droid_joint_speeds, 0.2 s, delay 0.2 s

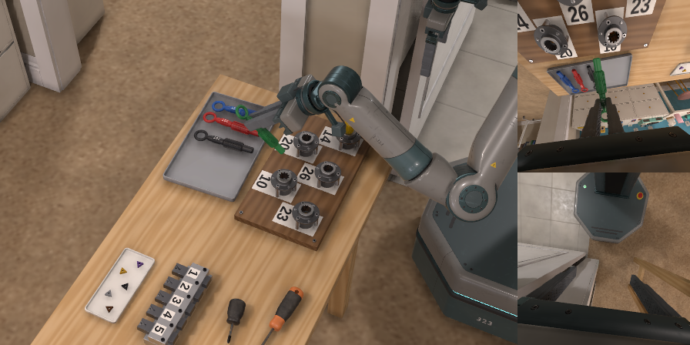R joints 38 15 -73 123 45 -114 90, 361 1 781, 0 0 -100, 0 100 0, 128. L joints 7 44 15 112 43 -77 7, 623 545 945, 72 3 -70, -3 100 1, 12. Torso joints 740. Camera 78 1678 2353, 26 -56 -78, -90 -43 0

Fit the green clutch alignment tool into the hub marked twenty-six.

[0.00, 0.00, 0.00, 0.00, 0.00, 0.00, 0.00, 0.00, -0.69, -0.46, 0.57, 0.42, 0.17, 0.79, -0.35, 1.00, 0.000]
